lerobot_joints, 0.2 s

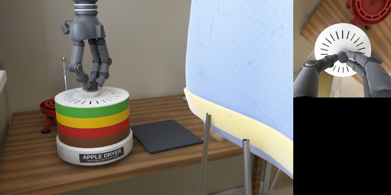R joints 123 -7 -131 108 -39 19 -102, 622 169 220, 0 -1 -100, 55 -84 1, 21, tips 0 -21 176, 15 21 178, -15 23 178. Torso joints 769. Base. Camera -141 389 400, 85 -44 -28, -46 -89 0
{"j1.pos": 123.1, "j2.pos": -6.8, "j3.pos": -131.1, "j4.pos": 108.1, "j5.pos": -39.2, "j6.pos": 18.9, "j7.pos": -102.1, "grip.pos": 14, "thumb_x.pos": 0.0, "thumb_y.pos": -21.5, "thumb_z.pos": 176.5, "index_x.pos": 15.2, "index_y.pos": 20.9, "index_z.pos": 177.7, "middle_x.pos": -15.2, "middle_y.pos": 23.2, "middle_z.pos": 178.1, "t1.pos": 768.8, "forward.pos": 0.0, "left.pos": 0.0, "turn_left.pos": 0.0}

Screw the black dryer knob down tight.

{"j1.pos": 120.8, "j2.pos": -5.2, "j3.pos": -128.1, "j4.pos": 107.6, "j5.pos": -44.0, "j6.pos": 18.0, "j7.pos": -76.7, "grip.pos": 4, "thumb_x.pos": 0.0, "thumb_y.pos": -7.6, "thumb_z.pos": 170.5, "index_x.pos": 15.2, "index_y.pos": 11.0, "index_z.pos": 173.8, "middle_x.pos": -15.2, "middle_y.pos": 11.2, "middle_z.pos": 174.1, "t1.pos": 768.0, "forward.pos": 0.0, "left.pos": 0.0, "turn_left.pos": 0.0}
